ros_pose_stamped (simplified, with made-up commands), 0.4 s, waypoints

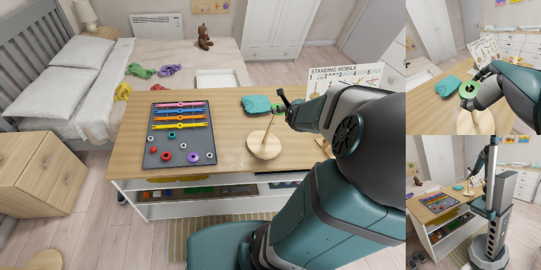R 525 -187 1038, 66 25 -71, 36 -93 1, 36, tips 15 13 124, 15 82 126, 6 45 63. Base. Head -5 50. Camera 17 166 1520, 64 -6 -77, -10 -100 0
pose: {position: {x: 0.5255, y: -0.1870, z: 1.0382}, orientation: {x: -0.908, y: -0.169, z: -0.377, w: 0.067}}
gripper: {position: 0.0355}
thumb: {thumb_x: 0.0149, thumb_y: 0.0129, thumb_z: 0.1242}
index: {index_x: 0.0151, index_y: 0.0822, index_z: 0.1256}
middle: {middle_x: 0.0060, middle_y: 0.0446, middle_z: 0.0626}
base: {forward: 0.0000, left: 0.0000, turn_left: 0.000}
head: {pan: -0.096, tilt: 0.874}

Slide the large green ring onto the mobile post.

pose: {position: {x: 0.5261, y: -0.1874, z: 0.8843}, orientation: {x: -0.908, y: -0.169, z: -0.377, w: 0.067}}
gripper: {position: 0.0209}
thumb: {thumb_x: 0.0153, thumb_y: 0.0198, thumb_z: 0.1234}
index: {index_x: 0.0152, index_y: 0.0748, index_z: 0.1248}
middle: {middle_x: 0.0060, middle_y: 0.0442, middle_z: 0.0629}
base: {forward: 0.0000, left: 0.0000, turn_left: -0.001}
